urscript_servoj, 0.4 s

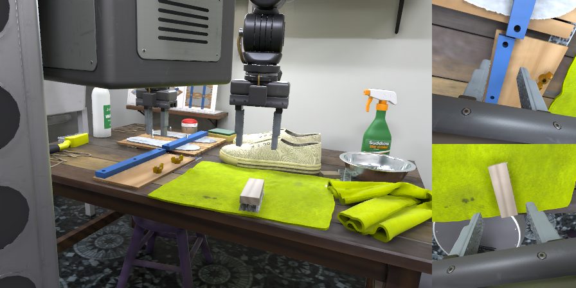R joints 105 4 -115 126 -62 -2 2, 367 -68 134, 0 0 -100, 43 -90 0, 60. L joints 96 47 -117 117 -68 -7 -7, 442 324 83, 0 0 -100, 26 -96 0, 39. Torso joints 430. Base. Camera -210 -432 291, 75 61 -24, 64 -77 4
servoj([1.8317, 0.0773, -2.0118, 2.2059, -1.0817, -0.0314, 0.0433]) # right
rq_move(116) # right
servoj([1.6690, 0.8198, -2.0395, 2.0403, -1.1866, -0.1214, -0.1209]) # left
rq_move(165) # left
set_torso([0.430])
set_base([0.000, 0.000, 0.0000])

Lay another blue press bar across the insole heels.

servoj([1.8293, 0.0759, -2.0135, 2.2045, -1.0817, -0.0341, 0.0429]) # right
servoj([1.6609, 0.8351, -2.0764, 2.3148, -1.2006, -0.2432, 0.1150]) # left
set_torso([0.431])
set_base([0.000, 0.000, -0.0001])
